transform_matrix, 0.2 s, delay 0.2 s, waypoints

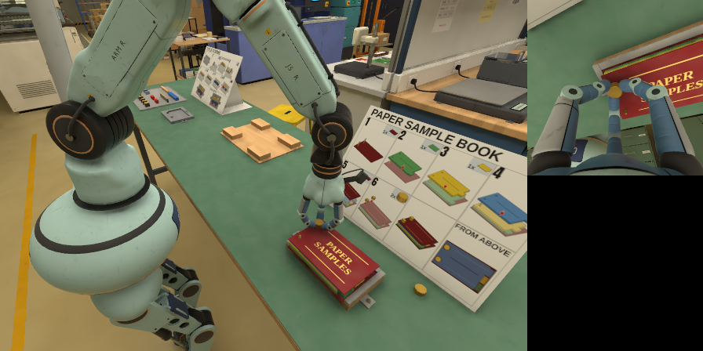R 388 -283 67, 1 1 -100, -69 -72 -1, 16, tips 0 -16 147, 14 7 146, -15 7 146. Base. Camera 66 -624 527, 37 73 -58, 88 -47 -2
matrix: 0.721 -0.693 0.012 0.388 -0.693 -0.721 0.007 -0.283 0.004 -0.013 -1.000 0.067; gripper: 0.016; thumb: 0.000 -0.016 0.147; index: 0.014 0.007 0.146; middle: -0.015 0.007 0.146
base: 0.000 0.000 0.000

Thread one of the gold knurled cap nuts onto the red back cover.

matrix: -0.159 -0.987 0.007 0.387 -0.987 0.159 -0.001 -0.284 0.000 -0.007 -1.000 0.067; gripper: 0.001; thumb: 0.000 -0.005 0.141; index: 0.004 0.003 0.140; middle: -0.005 0.001 0.141
base: -0.001 0.000 0.000
